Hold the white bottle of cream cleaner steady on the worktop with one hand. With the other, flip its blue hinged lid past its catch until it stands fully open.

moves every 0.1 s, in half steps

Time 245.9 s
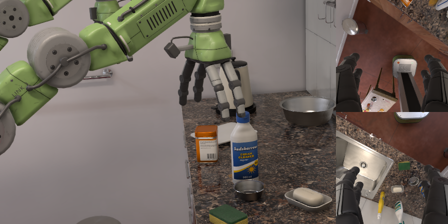C517 R509584517500600500449500586126t518426647i518574647m482574647r482426647e442549489 L449577635500600500551500414126t518574647i518426647m482426647r482574647e391540591

R498498499 L496498499t500499500i500501500m500501500r500499500
R502498507501504498500 L506500496503500497500t500494500i500506500m500506500r500494500
R508498518504510495500 L520502493507502492500t500488500i500512500m500512500r500488500
R514496531508516490500 L535508486511504487500t500489500i500512500m500512500r500488500
R519494544510520487500e514524520 L547510479515506484500t500491500i500511500m500511500r500489500e511528494
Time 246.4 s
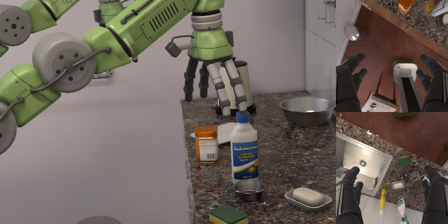C517 R512583522505600503457499590126t518426647i518574647m482574647r482426647e444551491 L455578633506600506550502413107t518562647i518439647m482439647r482561647e392545589

R521494551511524487500 L552514475519506479500t500494500i500511500m500511500r500489500
R520492553513528488500e511516521 L558514471521504474500t500495500i500504500m500504500r500496500e504534484
R516492553515528489500 L560516467522504472500t500495500i500504500m500504500r500496500
R514488553517528489500 L559516465520504469500t500501500i500502500m500502500r500498500
R513488550516530491500 L556520466520504469500t500497501i500514500m500514500r500486500
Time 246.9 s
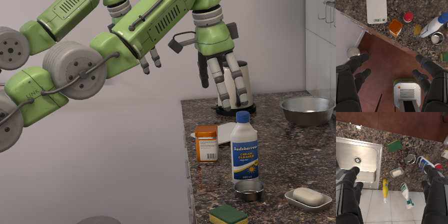C517 R518582537516598513480491598126t518426647i518574647m482574647r482426647e447556497 L472582626530593523547507412093t518556647i518447647m482447647r482553647e392558581

R513486550518530492500 L557516469519504469500t500500499i500502500m500502500r500498500
R511488549517530494500 L555516470517504466500t500498500i500502500m500502500r500498500
R509486549517530496500e502498518 L551516468517504466500t500498500i500495500m500495500r500505500
R505486547517530496500 L545516466517504466500t500498500
R504484545519528496500 L541514466516504465500
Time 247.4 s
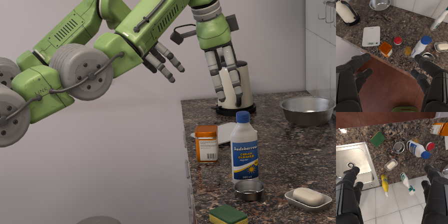C517 R521578551525594521508476597126t518426647i518574647m482574647r482426647e448559502 L487586618556575535546507412088t518553647i518449647m482449647r482551647e389575572

R503484546519528496500 L539516466516506465500
R504484545519530496500 L537518465515506467500
R504486545519530496500 L533518465515506467500
R504484545519528496500 L528516466513506466500
R502484544520528499500 L526514467513506466500
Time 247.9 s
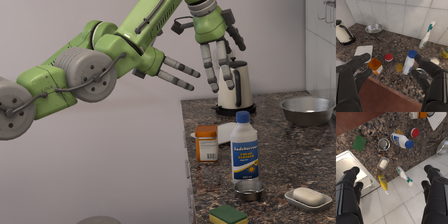C517 R523574563534590529532460586126t518426647i518574647m482574647r482426647e449561508 L498590609577550540544505410088t518553647i518448647m482448647r482552647e382589565

R502484544520528499500 L521512467513506466500
R505484543520528499500 L519512467511506466500
R504484545520526497500 L519510469510508468500
R503486542520526497500 L516510470510510468500
R503486542522528498500 L513510471510510468500
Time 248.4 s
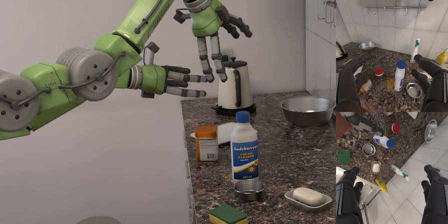C517 R525571576543584535551446567126t518426647i518574647m482574647r482426647e449562514 L504593600590521538538501408088t518553647i518448647m482448647r482552647e375600561

R505486538520526499500 L512510470509510471500
R503488536518522498500 L509508471508510475500
R501492530515518499500 L505506476508510479500
R500492522513514499500 L501504481506508483500
R498492510509508499500 L501502487504506491500
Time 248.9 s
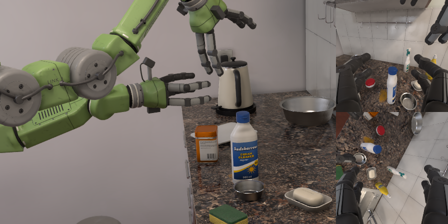C517 R527568584549578538561438548126t518426647i518574647m482574647r482426647e448563518 L506594594595501531531500405088t518553647i518448647m482448647r482552647e371605560

R497496503
L498498499501500498500
hold
hold
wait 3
R495498496 L497496497
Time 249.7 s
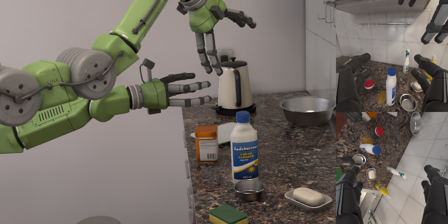C517 R527568584550578539562437548126t518426647i518574647m482574647r482426647e448563518 L506594594595500530530500405088t518553647i518448647m482448647r482552647e371605560

L495496496
hold
hold
hold
R498502499 L498502499
R498512499e502514501 L498512499e506524502
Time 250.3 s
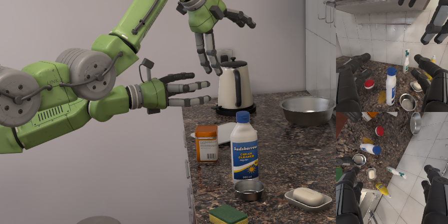C517 R526568584550578539562437548126t518426647i518574647m482574647r482426647e448563518 L505594593595500530530500405088t518553647i518448647m482448647r482552647e370606560

R496524499e504510501 L498524499e506540502
R499538497e502540501 L498538499e506546502
R498544499e503554503 L500546500e504546501
R498556499e502560501 L498558499e502552501
R496554499e498554499 L498554499e502550501
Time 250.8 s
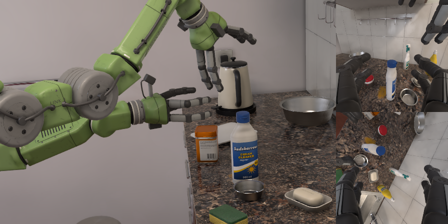C517 R526578584550578539562437548126t518426647i518574647m482574647r482426647e448575518 L506604593595500530530500405088t518553647i518448647m482448647r482552647e371618560

R497550497e500550500 L498550499e502546501
R497544497e500544500 L498544499e504544501
R498542499e502542501 L496544499e502544501
R498542499e502542501 L497542497e502544501
R498540499e502542501 L499542497e504544501
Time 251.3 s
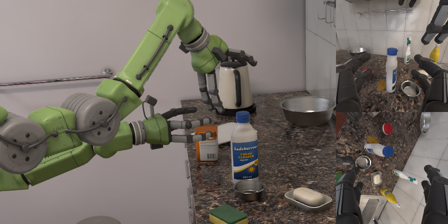C517 R526592584550578539561437548126t518426647i518574647m482574647r482426647e447587518 L505619593595500530530500405088t518553647i518448647m482448647r482552647e370630560

R498544499e502544501 L498542499e504544501
R498544499e500544500 L498544499e504544501
R496542499e500542500 L498544499e504544501
R496534499e501538503 L498534499e504542501
R498522499e503528503 L498522499e504534501
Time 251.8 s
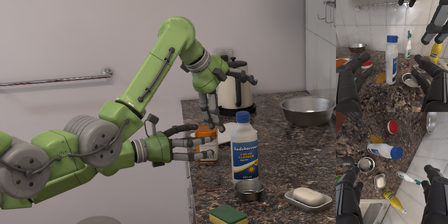C517 R526604584550578539562437548126t518426647i518574647m482574647r482426647e447599518 L506630593595500530530500405088t518553647i518448647m482448647r482552647e371642560

L498510499
hold
hold
hold
hold
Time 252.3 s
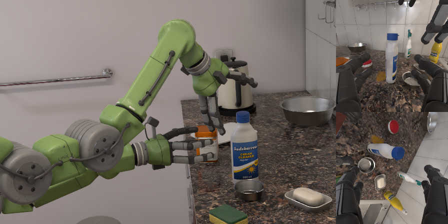C517 R526605584550578539562437548126t518426647i518574647m482574647r482426647e448601518 L505631593595500530530500405088t518553647i518448647m482448647r482552647e371644560

L523500507t500496500i500501500m500501500r500499500
L548502514t500493500i500504500m500504500r500496500
L571502521t500494500
L582504525i500504500m500504500r500496500
L580500525i500504500m500504500r500496500
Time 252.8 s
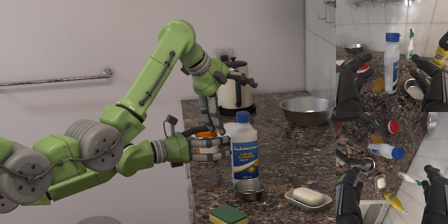C517 R526605584550578539562437548126t518426647i518574647m482574647r482426647e448601518 L520632598595500530530500405078t518546647i518452647m482452647r482548647e384639563

L569500520497500501500i500504500m500504500r500496500
L550498515t500499500i500504500m500504500r500496500
L531498510500500500500t500498500i500504500m500504500r500496500
L513498505t500497500i500504500m500504500r500496500
Lt500496500i500504500m500504500r500496500
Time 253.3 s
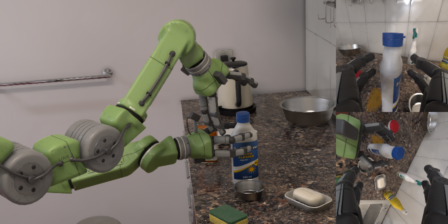C517 R526605584550578539562437548126t518426647i518574647m482574647r482426647e448601518 L532632602595500530530500405072t518545647i518457647m482457647r482543647e396633566

L498498499t500495500i500505500m500505500r500495500
Lt500495500i500505500m500505500r500495500
Lt500495500i500505500m500505500r500495500
Lt500495500i500505500m500505500r500495500
Rt500501501i500499500m500499500r500501500 Lt500495500i500505500m500505500r500495500
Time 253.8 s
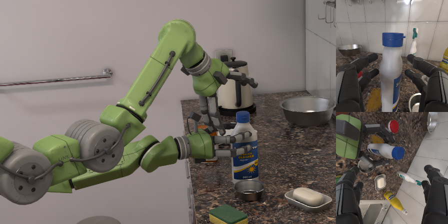C517 R526605584550578539562437548126t518426647i518574647m482574647r482426647e448601518 L532632602595500530530500405057t518537647i518464647m482464647r482536647e397633566

Rt500521507i500492504m500492504r500508504 Lt500495500i500505500m500505500r500495500
Rt500554510i500470509m500470509r500530509 Lt500495500i500506500m500506500r500494500
Rt500582500i500446509m500446509r500554509 Lt500495500i500506500m500506500r500494500
Rt500594475i500446505m500446505r500554505 Lt500495500i500506500m500506500r500494500
Rt500564474i500464501m500464501r500536501 Lt500495500i500506500m500501500r500494500
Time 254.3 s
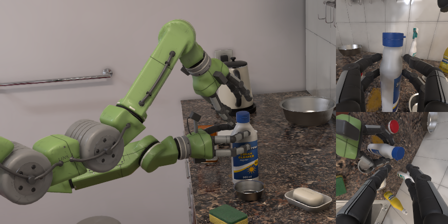C517 R526605584550578539562437548005t518508650i518529657m482529657r482471657e448601518 L532632602595500530530500405041t518529647i518472647m482470647r482529647e397633566

Ri500484499m500484499r500516499 Lt500495499i500502499m500500499r500499499
Rt500513491 Lt500494500i500501499
Rt497507494i500477495m500495496r500505496 Lt500497499i500507498m500508498r500493498
Rt491496499i500475482m500491484r500509484 Li500509498m500510498r500492498
Rt485485501i500475464m500494466r500506466 Lt500498499
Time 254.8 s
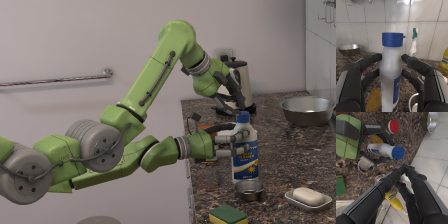C517 R526605584550578539562437548000t516520645i518527655m482507651r482493651e448601518 L532632602595500530530500405038t518526647i518473647m482470647r482528647e397633566

Rt486480501i500485455m500504458r500496458 Lt500497499m500508499r500493499
Rt492485501i500488464m500504470r500496470 Li500507499m500507499
Rt496491500i500501481m500504483r500496483
Rt498496500i500504495m500503495r500497495
Ri500503497m500502497r500498497
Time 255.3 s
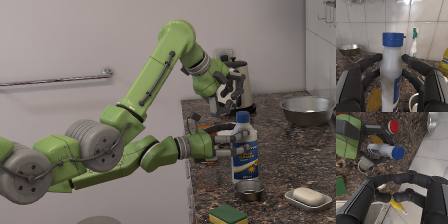C517 R526605584550578539562437548000t501500645i518510610m482510610r482490610e448601518 L532632602595500530530500405037t518527647i518473647m482471647r482528647e397633566

Rt499499501m500501498r500499498 Lt500496499i500508498m500508498r500491498
R501502498 Lt500486496i500522493m500522494r500478493
R510516502i500500499 Lt500478492i500533486m500534487r500466487
R521530506t500501500i500499499 Lt500476490i500536484m500537485r500463484
R530542518 Lm500536485
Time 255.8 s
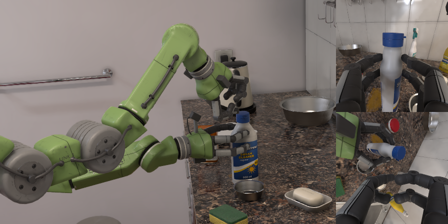C517 R529609585550578538562437548000t500499647i518512608m482511608r482489608e448601518 L532632602595500530530500405035t518525646i518475646m482472646r482527647e397633566

R532546527t500501500
R527544534 Lt500477491
R520534538
R509520531
R499506525
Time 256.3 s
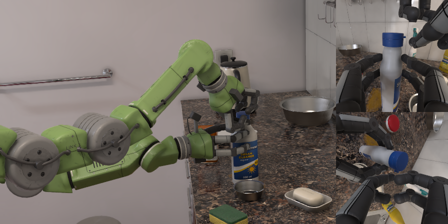C517 R536619594549578538562438548000t500500646i518511608m482511608r482489608e451598521 L532632602595500530530500405034t519525646i518474646m482472646r482527647e397633566

R497498518 L496500499
R497494514 L497500497
R499488514 L497502497
R500482517501500498500 L496506494
R500472522503500497500t501504499 L497508492
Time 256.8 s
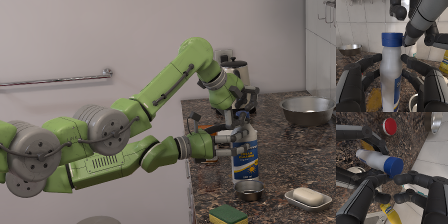C517 R536618597550578538562437548001t499494648i518511608m482511608r482489608e451594524 L532632602595500531531499405034t519524646i518474646m482472646r482527647e397633566

R501464524504500495500 L497510490
R501454526505500493500t502508498 L498512489
R499448525507498494500t502513496 L497514486
R495454519
R491460512506500496500t503524494
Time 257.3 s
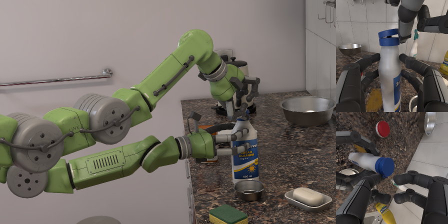C517 R538612601552576539560435547017t498478652i518511608m482511608r482489608e452589526 L533632602595499531531497405034t519521645i518471647m482471646r482525646e397633566

R490472509t503528492
Rt504531491
R493476506t504533490
R491486490t504535488
R487496478t504535487
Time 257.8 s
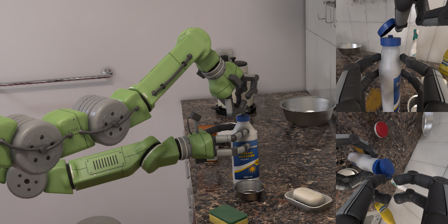C517 R537610601553574540558433546000t501503646i518511608m482511608r482489608e451590525 L533632601595499530530498405034t519523646i518473647m482471646r482526646e397633566

Rt501506497 Lt499478491i500535486r500466486
R499506497t499491504
R498494516t498488506
R496490522t498491504
R496488516t499496502
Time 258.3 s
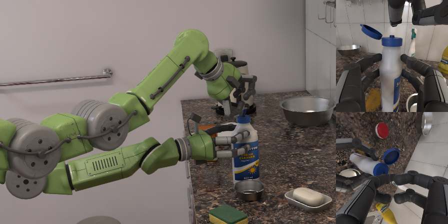C517 R536611601553574541559433545000t500502646i518511608m482511608r482489608e451591525 L533633600595499530530500405034t519524646i518473647m482471646r482526646e397634566

hold
hold
hold
hold
R498490495 L495510502t500484494i500525492m500526492r500474491
R495480490 L495506502t500495498i500508498m500508498r500492498
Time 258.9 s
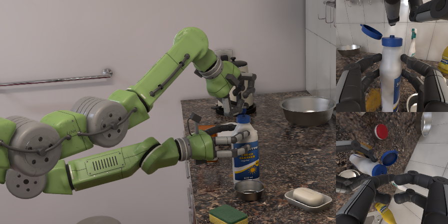C517 R536610601553574541559433545000t500500647i518511608m482511608r482489608e451591526 L533633600595499530530500405035t519524646i518473647m482471647r482526646e397633566

R493474480 L495502502t500501500i500499500m500499500r500501500
R489472474 L496498500t500501500
R483474468 L494498500t500501500i500498500m500498500r500501500
R478480462 L492498499t500501500i500498500m500498500r500501500
R473488459 L488498498t500506500i500494500m500494500r500505500
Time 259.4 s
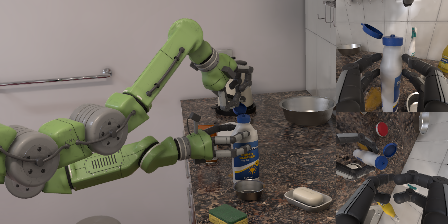C517 R533604594553574541559433545000t500500647i518511608m482511608r482489608e450595522 L532633600595500530530500405041t519528646i518471647m482469647r482530647e396633565

R473492459 L481496495t500513500i500489500m500489500r500511500
R473498464 L464496488t500518500i500485500m500485500r500515500
R476502467 L448494484i500486500m500488500r500513500
R480502473 L433496480
R486502482 L423496477
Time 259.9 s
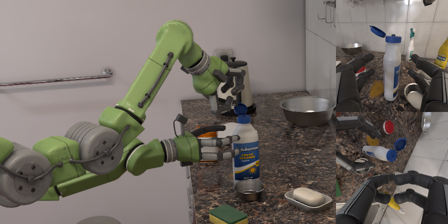C517 R527603585553574541559433545000t500500647i518511608m482511608r482489608e447602518 L522632597595500530530500405076t519546646i518454647m482454647r482546647e386638563

R491502490 L420498473m500499500e429536483
L424498475e431534484
L436498482
L454496486
L475498492
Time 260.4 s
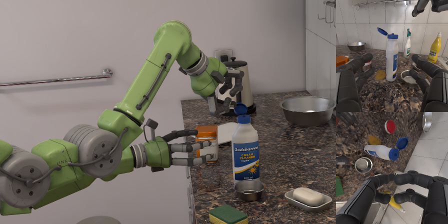C517 R526604584553574540559433545000t500500647i518511608m482511608r482489608e447603517 L504632591595500530530500405078t519547646i518453647m482453647r482547647e369645559

hold
hold
hold
hold
hold
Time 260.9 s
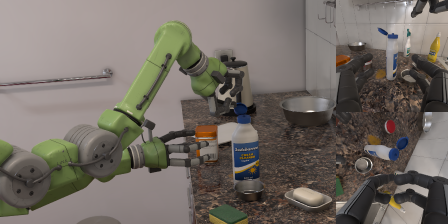C517 R526604584553574540559433545000t500500647i518511608m482511608r482489608e447603517 L503632591595500530530500405078t519547646i518453647m482453647r482547647e368646559

hold
hold
hold
hold
hold
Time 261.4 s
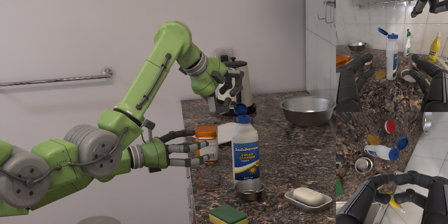C517 R526604584553574540559433545000t500500647i518511608m482511608r482489608e447603517 L503632591595500530530500405078t519547646i518453647m482453647r482547647e368646559

done
